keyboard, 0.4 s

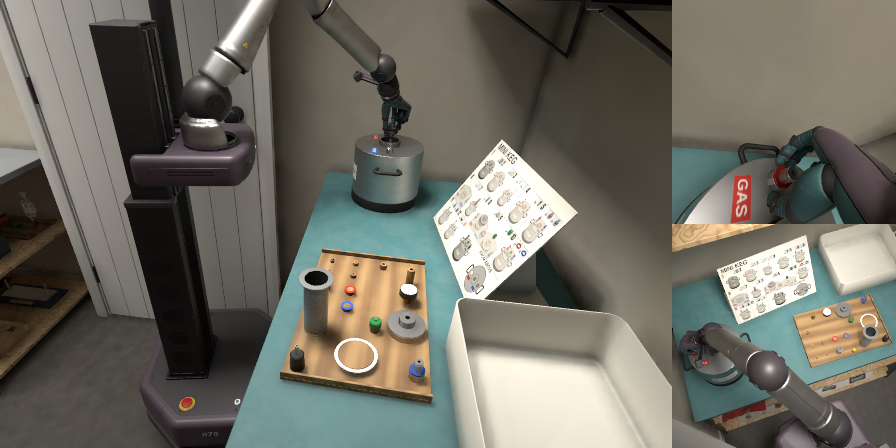R 195 402 1290, -1 100 -1, 61 2 80, 34, tips 14 22 124, 24 71 126, 6 71 125, -10 41 60, -21 40 54. Base. Camera 1394, 2 51 86, 100 -4 0

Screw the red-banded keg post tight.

> w1 q43 x1 index 0 -2 0 middle 0 -1 0 ring 0 -1 2 little 0 0 5
